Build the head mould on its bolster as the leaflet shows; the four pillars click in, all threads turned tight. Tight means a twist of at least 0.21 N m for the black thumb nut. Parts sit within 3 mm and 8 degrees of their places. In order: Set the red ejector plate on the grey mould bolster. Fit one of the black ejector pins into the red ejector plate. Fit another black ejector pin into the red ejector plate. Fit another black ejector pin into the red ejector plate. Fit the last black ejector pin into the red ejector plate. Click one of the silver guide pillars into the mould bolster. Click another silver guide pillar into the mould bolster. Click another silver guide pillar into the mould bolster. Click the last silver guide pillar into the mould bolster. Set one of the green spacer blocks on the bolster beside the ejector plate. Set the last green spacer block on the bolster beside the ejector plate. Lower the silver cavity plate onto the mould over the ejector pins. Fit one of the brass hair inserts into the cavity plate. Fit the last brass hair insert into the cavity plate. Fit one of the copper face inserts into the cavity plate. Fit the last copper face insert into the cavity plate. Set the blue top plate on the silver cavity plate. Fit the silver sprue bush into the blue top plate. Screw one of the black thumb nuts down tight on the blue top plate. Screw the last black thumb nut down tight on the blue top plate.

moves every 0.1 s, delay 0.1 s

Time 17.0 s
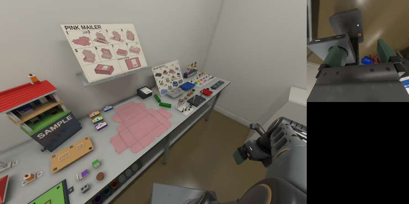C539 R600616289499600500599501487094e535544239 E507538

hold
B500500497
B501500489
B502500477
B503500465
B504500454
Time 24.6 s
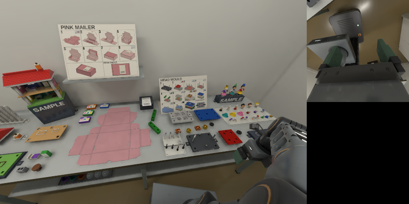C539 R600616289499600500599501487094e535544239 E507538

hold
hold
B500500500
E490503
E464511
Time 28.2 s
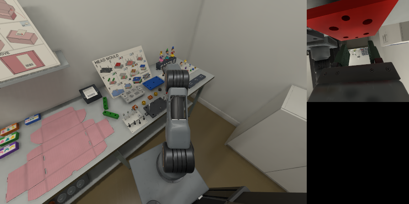C550 R550640385545571445577500564050e526571334 E473549

hold
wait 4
R501501500500500500488
R501504501
R500506501
R500505500
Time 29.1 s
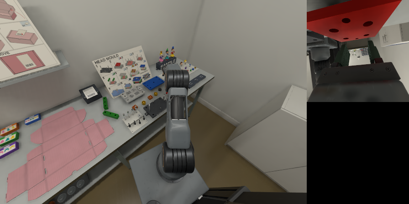C550 R550641385545571446577500564050e526571335 E473549

R500505500
R500506500
R500506500
R500506500
hold
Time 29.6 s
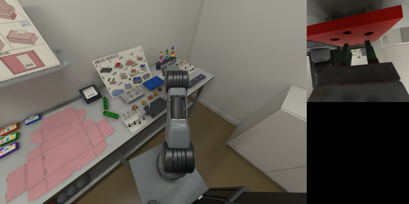C550 R550644385545571446577500564038e526572335 E473549

hold
R500500500
hold
R500500500500500501462
hold
hold
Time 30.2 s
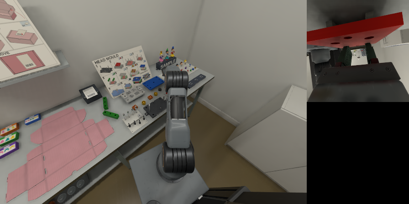C550 R550645385544571446577500564038e527573336 E473549

hold
hold
hold
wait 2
R500494500
R500487499
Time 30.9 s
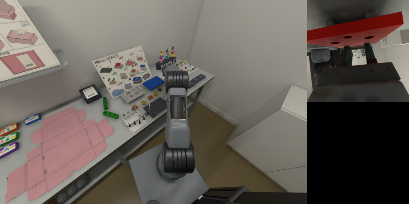C550 R550645385544571446577501564034e527573336 E473549

R498477498
R496469497
R491461493
R485458488
R476461480
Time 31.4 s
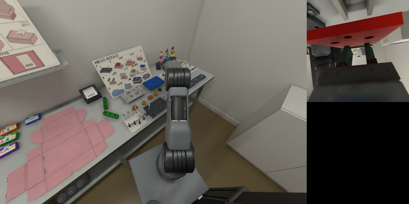C550 R547629383544571446577501564034e526566331 E473549

R469468474
R464477470
R462486469
R460494467
R460500467
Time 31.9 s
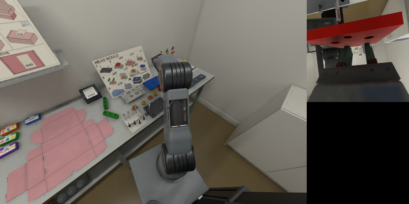C550 R529616368545571446577500564034e519553317 E473549

R465508471
R471517477
R481528485
R489536492
R495537497
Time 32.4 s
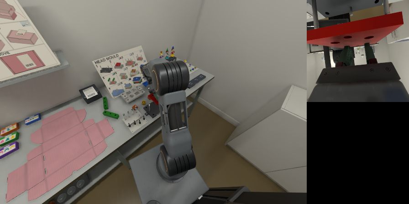C550 R514625356545571446577500564034e514549310 E473549

R498534499
R500525500
R500515500
R500506500
hold
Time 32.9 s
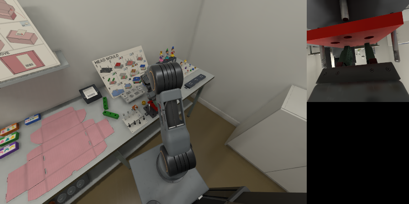C550 R513639355544571445577501564034e511554316 E473549

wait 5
R500501500
R500503500
R500504500
R500504500
R500505500
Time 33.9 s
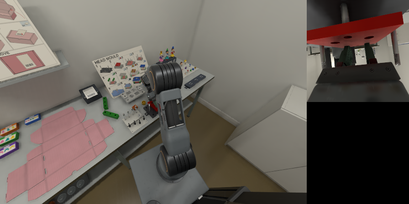C550 R514640355544571446577501564034e511554317 E473549

R500505500
R500505500
R499505500
R499505500
R500505500
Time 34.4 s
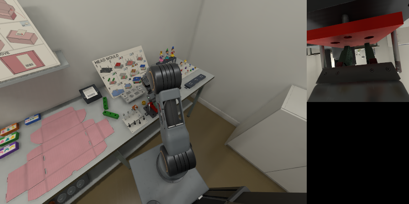C550 R513643355544571445577501564034e511555318 E473549

R500505500
R500505500
R500504500
hold
hold
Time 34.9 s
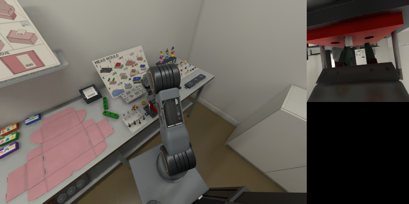C550 R513646355544571445577501564034e510556319 E473549

R500501500500500500510
R500501500500500500504
hold
hold
hold
hold
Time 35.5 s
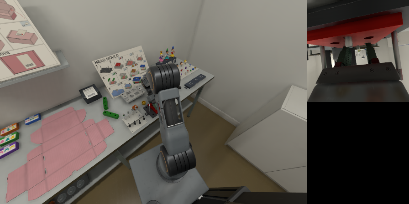C550 R513646355545571446577500564038e510556319 E473549

hold
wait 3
R500493500
R499484500
R498472499501500501500
R497464498502500502500
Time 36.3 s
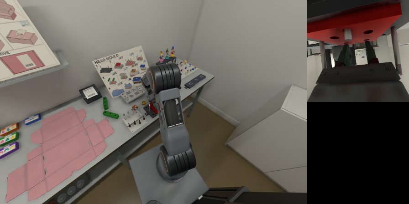C550 R513643355544571445577501564038e511555318 E473549

R493459495504500504500
R487460492507500506481
R482468489510500509500
R479477488512500510500
R478486487513500511500
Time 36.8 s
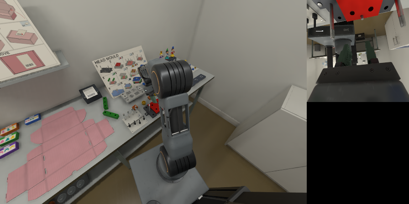C550 R508623352537581454577501564037e514545303 E473549

R476493487513500512500
R476498487513501512500
R475502487514501512500
R475507486514500512500
R476512486513500512500
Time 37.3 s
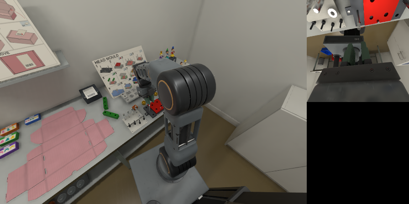C550 R495620345518596477577501563019e518539285 E473549

R478520488512500511500
R481527490511500509500
R487532493507500506500
R493531496504500504500
R497524499
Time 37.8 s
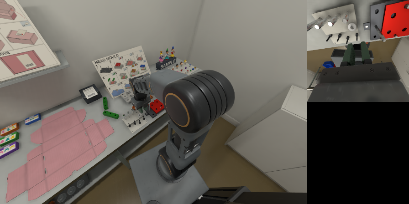C550 R484632339501600497577501564019e521538278 E473549

R499515500
R500507500
R500502500
hold
hold
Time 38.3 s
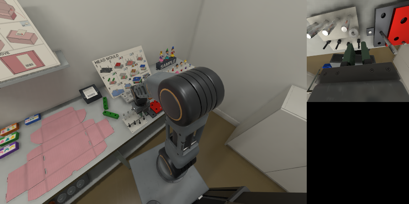C550 R483639338499600499577501564019e519538281 E473549

hold
R500503500
R500508500501501500500
R500513500
R500516500
R500513500
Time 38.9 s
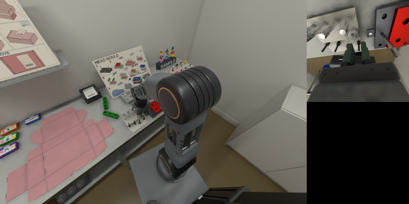C550 R483642338499600500578501563019e518539282 E473549

R500508500
R500503500
hold
hold
R500500500500500500481
hold
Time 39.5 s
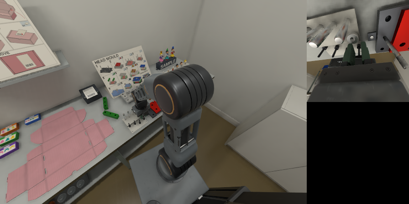C550 R483647338499600500578501563019e516539285 E473549

hold
hold
hold
hold
hold
hold
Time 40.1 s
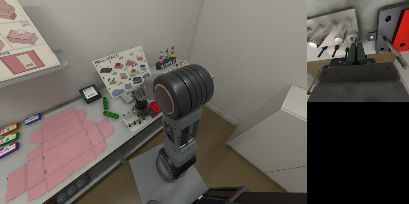C550 R483647338499600500578501563003e516539285 E473549

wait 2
R501493500
R501485500
R503474500
R506467501
R513461503
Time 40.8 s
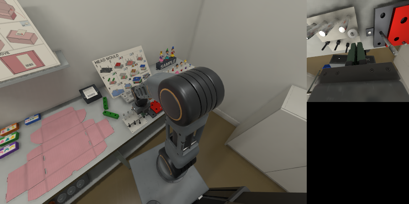C550 R484638338499600500578501563003e519538280 E473549

R520461506
R528471513
R532482522
R525495534
R514506543
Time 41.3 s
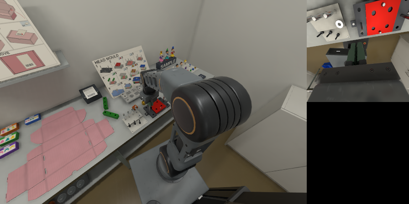C550 R497623346499600500578501563003e524537272 E473549

R503518544500499499500
R496525538
R493529526
R495529515
R497523507
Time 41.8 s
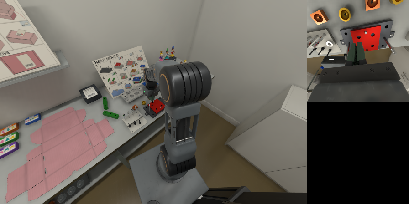C550 R498634364500600499577501564003e519541292 E473549

R499515502
R499507500
hold
hold
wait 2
R500502500
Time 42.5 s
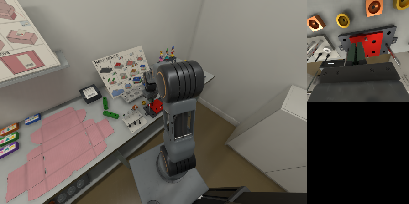C550 R497639365499600500577501564004e517543297 E473549

R501504500
R501505500
R500504500
R500505499
R500505499
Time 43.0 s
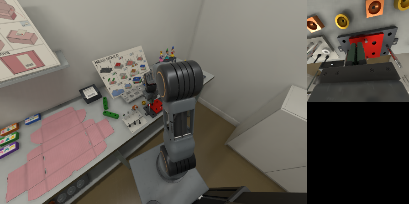C550 R497641365499600500577501564004e517543298 E473549

R500505500
R500506500
R500504500
hold
hold
R500500500501500500513
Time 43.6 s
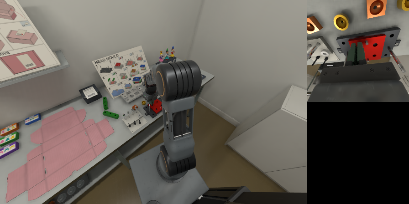C550 R497643365500600500577501564004e517543299 E473549

hold
hold
hold
hold
hold
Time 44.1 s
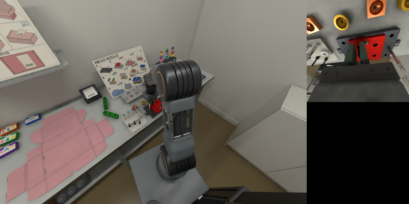C550 R497643365500600500577500564016e517543299 E473549

hold
hold
R500494500
R500485500
R499471499500500500503
R497460497
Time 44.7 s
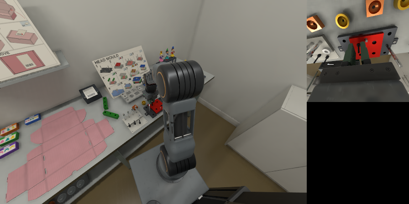C550 R497639365499600500577500564017e517543297 E473549

R492458489
R486464481
R477478471499500500500
R471494464
R469508460
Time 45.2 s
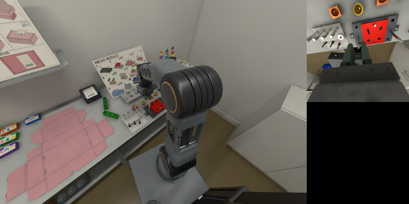C550 R489622355500600500577500564020e519539284 E473549

R469516460
R470522461
R472525464
R476525469499500501500
R481525476
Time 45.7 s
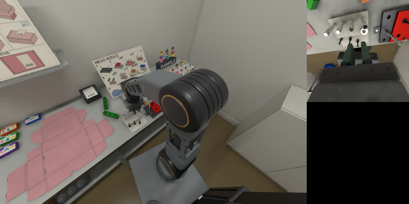C550 R473631335500600500577500564020e519538278 E473549

R489521486
R496515494
R499507499
hold
hold
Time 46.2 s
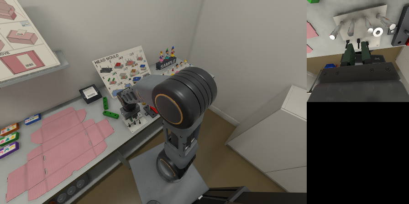C550 R469639329500600499577501563020e516538280 E473549

R500500500
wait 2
R500504500
R500509500
R500513500
R500515500
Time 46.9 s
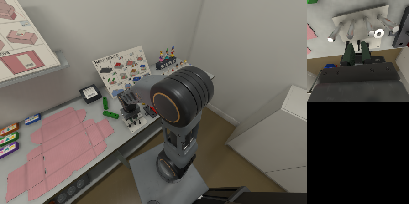C550 R469642329499600499577501563020e515539281 E473549

R500513500
R500508500
hold
hold
R500500500500500500480
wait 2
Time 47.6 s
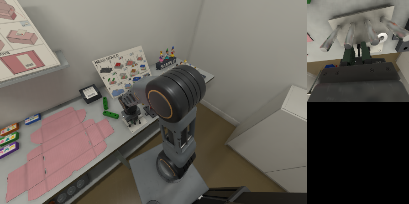C550 R469647329499600499577501563020e512539284 E473549

hold
hold
hold
hold
hold
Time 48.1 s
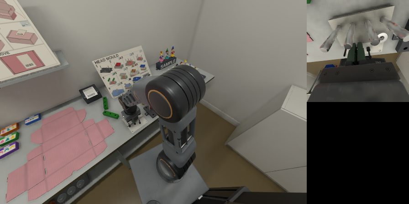C550 R469647329499600499577501563004e512539284 E473549

R500494500
R500487500
R502476502
R505466504
R513461510
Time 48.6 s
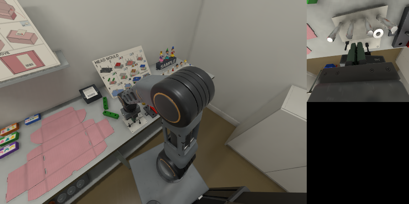C550 R470639330499600499577501563004e515539281 E473549

R522463516
R530471522500500499500
R534479526
R538488529
R539494530
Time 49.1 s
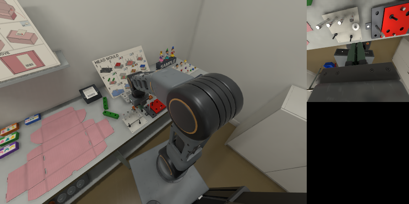C550 R484623341499600499577501564004e523537274 E473549

R539501530
R537508529
R531518524
R522527516
R511531508
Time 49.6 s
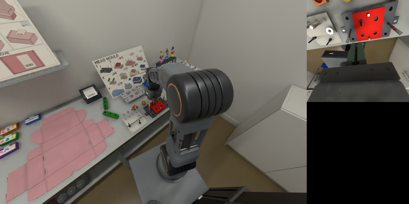C550 R503627355499600499577501564004e522538280 E473549

R504531504
R501523501
R500514500
R500506500
R500502500
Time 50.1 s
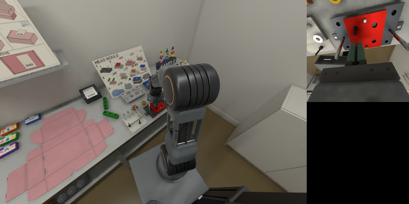C550 R505639356500600499577501564004e521540289 E473549

hold
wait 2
R500501500
R500503501
R500505501
R500505500
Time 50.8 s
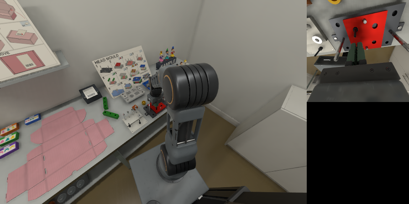C550 R505640356500600499577501564004e520540289 E473549

R500505499
R500505500
R500505500
R500505500
R500504500
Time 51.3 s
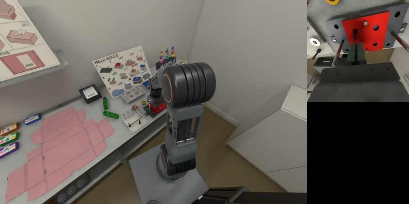C550 R505643356500600499577501564004e520540291 E473549

hold
R500500500
hold
hold
hold
hold
hold
R500500500500500500513
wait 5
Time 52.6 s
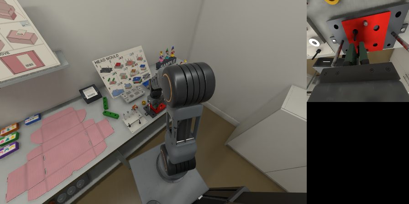C550 R505643356500600499577501564016e520540291 E473549

hold
hold
R500494500
R500486500
R500475500500500500503
R499466500
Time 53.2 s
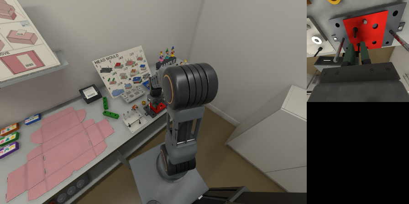C550 R505639356500600499577501564017e520540290 E473549

R495464496
R490468490
R480480482
R472492474
R467504470
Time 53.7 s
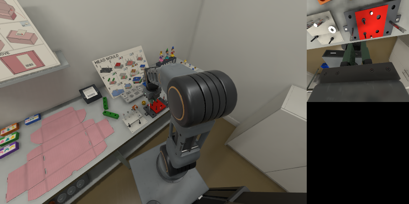C550 R498624350500600500577500564020e522538278 E473549

R465512468
R465518468
R468521470
R475524477
R483525485
